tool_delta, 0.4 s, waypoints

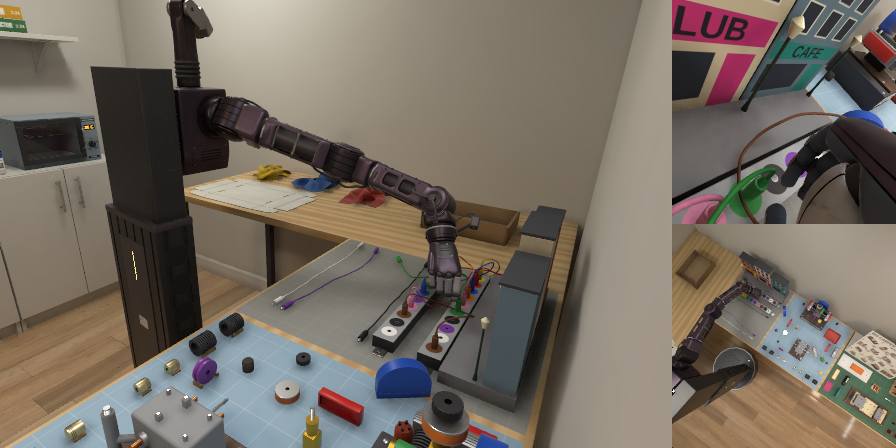R 253 432 746, 12 99 -1, -10 0 -99, 7, tips 15 25 91, 15 54 92, 6 36 62, -8 33 55, -18 33 50. Base. Camera 490, 1 35 94, 100 -3 0

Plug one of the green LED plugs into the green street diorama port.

R481493519498496513501t500500500i500501500m500500500l500500500 B500500500
